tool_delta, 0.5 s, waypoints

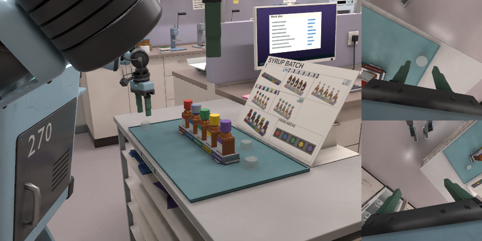R 49 56 554, 0 100 0, 9 0 100, 110. L -163 379 1303, 1 100 0, -58 1 82, 56. Base. Camera 457, -2 31 95, 100 5 0

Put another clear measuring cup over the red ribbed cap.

R500500500 L499500550 B500500500
